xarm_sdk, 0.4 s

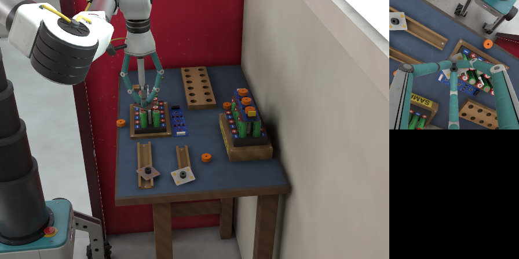R 420 -116 118, 0 0 -100, 3 100 0, 11, tips 0 -11 199, 9 5 199, -12 6 199. Camera 410 -1320 804, 10 83 -55, 99 -12 -1
arm.set_servo_cartesian([419.7, -115.6, 117.5, -179.9, 0.2, 178.5])
arm.set_gripper_position(52)
arm.move_thumb(0.0, -11.2, 198.7)
arm.move_index(9.2, 5.5, 199.3)
arm.move_middle(-12.0, 6.2, 199.4)

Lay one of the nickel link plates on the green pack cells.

arm.set_servo_cartesian([429.9, -21.6, 126.8, -179.9, 0.1, 199.1])
arm.set_gripper_position(0)
arm.move_thumb(0.0, -5.3, 196.8)
arm.move_index(0.6, 0.6, 196.3)
arm.move_middle(-2.4, 1.1, 195.5)
